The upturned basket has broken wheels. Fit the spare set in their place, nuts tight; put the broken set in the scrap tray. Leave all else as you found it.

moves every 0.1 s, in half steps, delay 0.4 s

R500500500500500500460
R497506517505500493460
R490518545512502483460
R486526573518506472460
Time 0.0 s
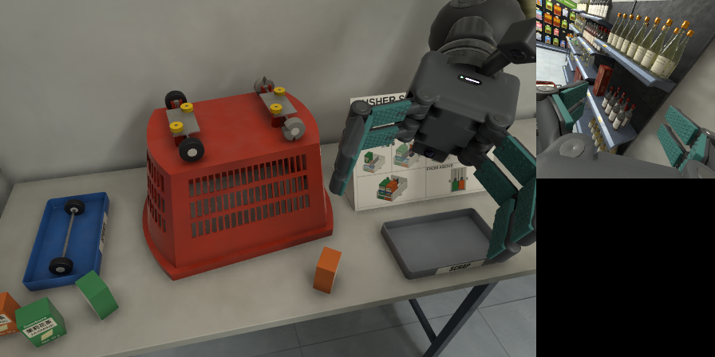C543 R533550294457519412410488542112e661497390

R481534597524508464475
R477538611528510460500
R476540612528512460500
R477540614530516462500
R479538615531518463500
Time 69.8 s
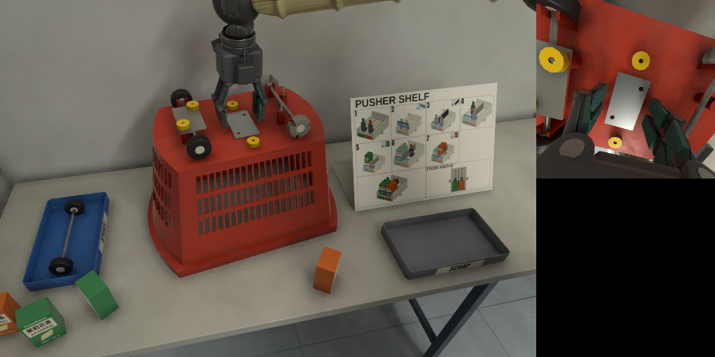C543 R490608418497600501594502534068e607533391

R594490552526514558500e669446521
R578492537521512549500
R552498520513508534500
R535504517512506525500e539460475
R535504520510506523500e524456467
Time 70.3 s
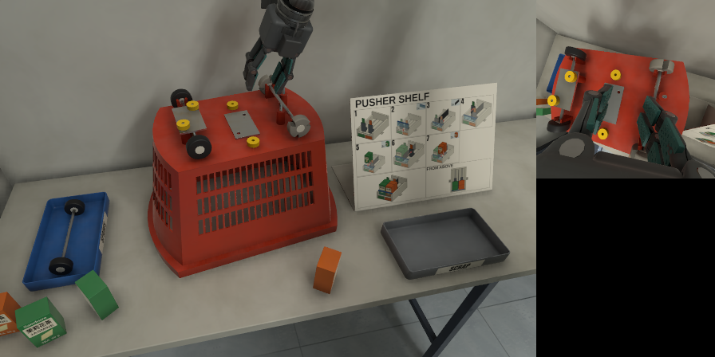C543 R505594427462590520591532527052e642514398

R532506514509506522500e527486491
R520518506508506517500e536534533
R507524507505506514500e529550544
Re515530525
R499500499501500501500
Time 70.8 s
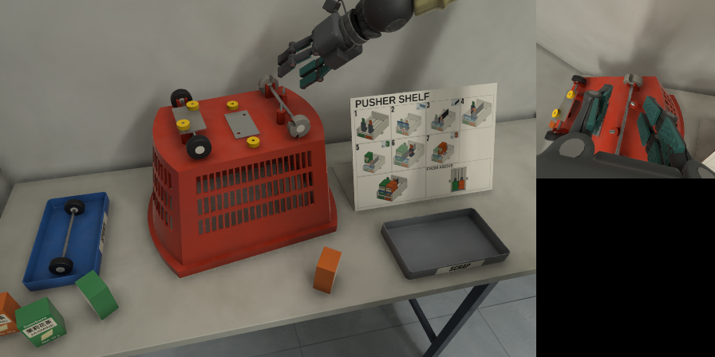C543 R521594435437568536577558527052e663502394

hold
hold
hold
hold
hold
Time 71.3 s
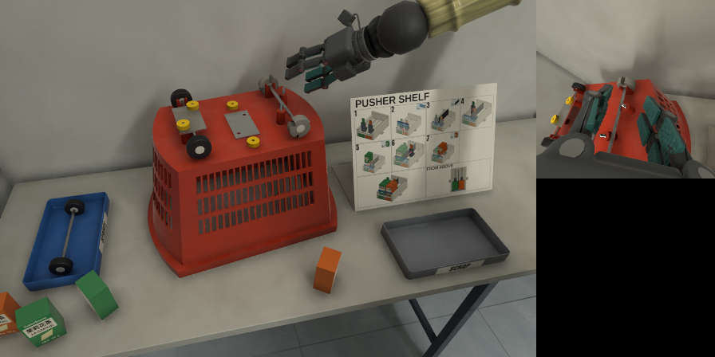C543 R524597437431560541572564527052e670509401

R499498496
R497498497
hold
hold
R500498497
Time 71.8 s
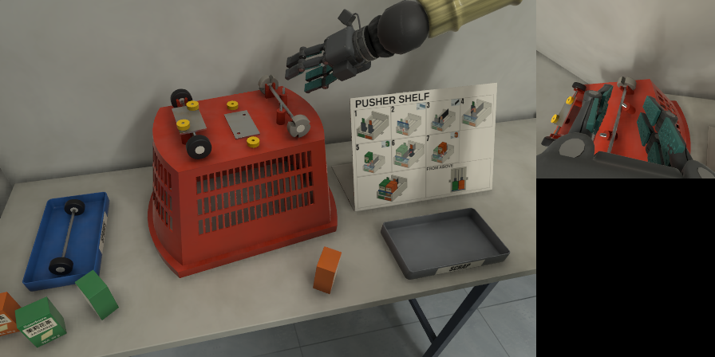C543 R524597437431560541572564527052e670509401

hold
R496506496500500500465
R486518488
R481528482
R478532479
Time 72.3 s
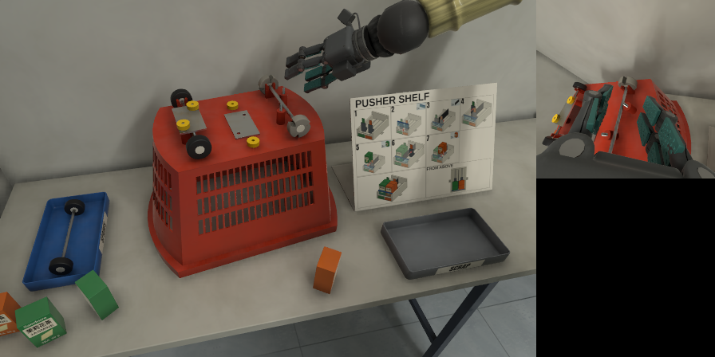C543 R523597436431560541572564527052e669509400

R480530481
R484524482
R486520485
R489518488
R492512491
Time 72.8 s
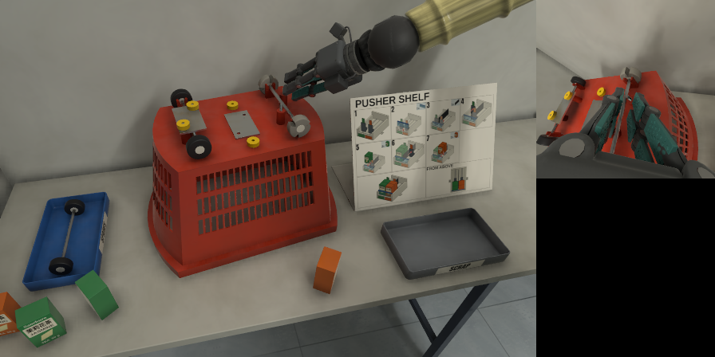C543 R519603432431560541572564527017e665512402

hold
hold
R499498499500500500483
hold
hold
